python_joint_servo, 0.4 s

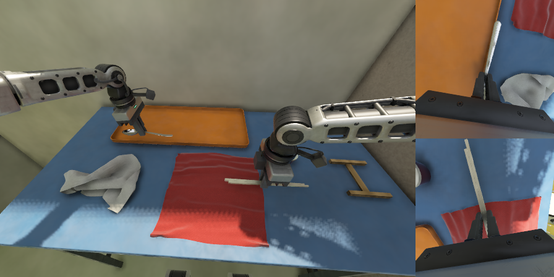R joints 95 43 -111 120 84 -73 -12, 358 -148 59, -1 0 -100, -100 2 1, 11. L joints 91 42 -105 71 -77 73 -65, 539 265 72, 0 -14 -99, -100 1 0, 5. Torso joints 391. Base. Camera 121 3 466, 70 3 -71, 4 -100 0
right.servo_j([1.652, 0.749, -1.942, 2.095, 1.468, -1.271, -0.205])
right.gripper.move(0.011)
left.servo_j([1.591, 0.741, -1.836, 1.246, -1.347, 1.275, -1.126])
left.gripper.move(0.005)
torso.move(0.391)
base.move(0.000, 0.000, 0.000)

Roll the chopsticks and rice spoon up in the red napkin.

right.servo_j([1.614, 0.419, -1.891, 1.845, 1.527, -1.267, -0.130])
right.gripper.move(0.000)
left.servo_j([1.615, 0.833, -1.864, 1.525, -1.409, 1.229, -0.940])
left.gripper.move(0.000)
torso.move(0.393)
